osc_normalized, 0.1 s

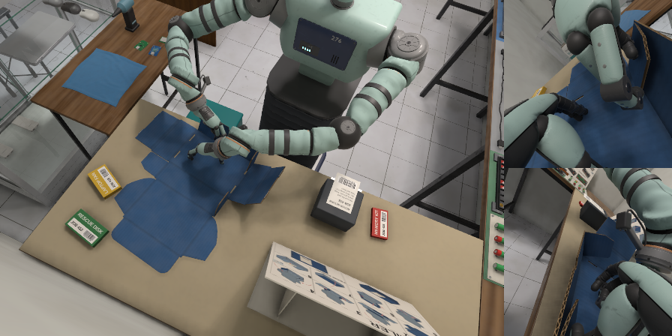R 438 -188 43, -4 11 -99, 34 94 9, 32, tips 12 9 91, 13 69 92, 5 37 62. L 522 -169 13, -4 -4 -100, -31 95 -3, 81, tips 13 9 103, 18 -89 104, 3 -90 105. Base. Camera 929 127 905, -45 -15 -88, -47 88 9

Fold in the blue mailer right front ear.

[-0.007, 0.005, -0.004, -0.001, 0.005, 0.009, 0.22, 0.008, 0.000, -0.002, 0.000, 0.000, 0.000, 0.000, 0.000, 0.000, 0.000, 0.000, 0.000, 0.000, 0.000, 0.000, -1.00, 0.000, 0.000, 0.000, 0.000, 0.000, 0.000, 0.000, 0.000, 0.000, 0.000, 0.000, 0.000]
